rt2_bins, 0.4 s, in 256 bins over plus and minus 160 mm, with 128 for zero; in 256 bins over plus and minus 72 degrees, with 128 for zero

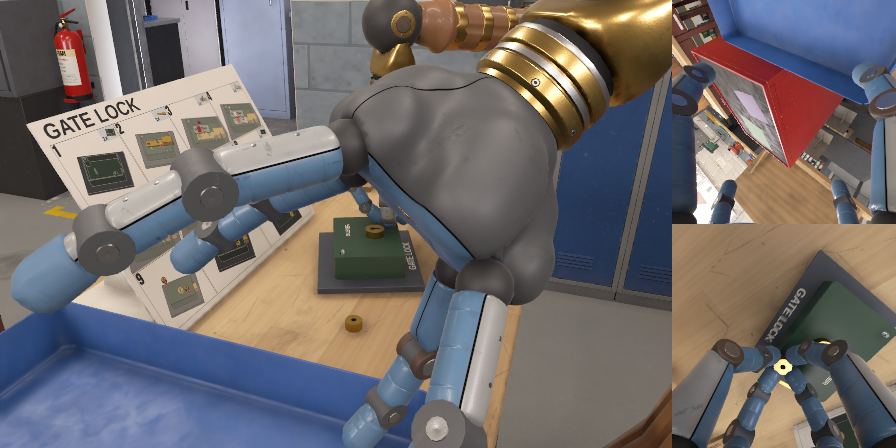R 526 -110 915, -1 1 -100, 100 -7 -1, 16, tips 0 -19 178, 18 -1 177, -2 17 177, -18 -2 177. L 586 482 1090, 69 32 -64, -49 -45 -75, 195, tips 0 110 179, 110 0 179, 0 -110 179, -110 0 179. Base. Camera 517 700 1274, 10 -90 -42, -99 -10 -2

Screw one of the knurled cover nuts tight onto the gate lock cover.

0 127 127 128 128 128 50 254 128 128 128 128 128 128 128 128 129 128 128 128 128 128 128 128 128 128 0 128 128 128 128 128 128 128 128 128 128 128 128 128 128 128
